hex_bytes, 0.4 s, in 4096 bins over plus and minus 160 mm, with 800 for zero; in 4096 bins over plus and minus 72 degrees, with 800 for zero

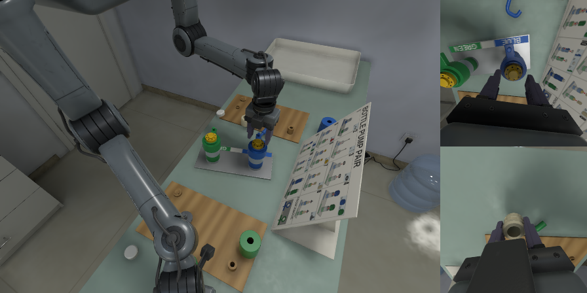R -83 658 66, 1 100 0, -97 1 24, 42. L 110 554 515, 0 100 -1, 86 0 -51, 52. Base. Camera 724, -3 76 65, 100 4 0

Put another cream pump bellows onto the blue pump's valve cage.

33B8D25AE7F9806629BB09D37066AD7FF7FF8074BF800800800
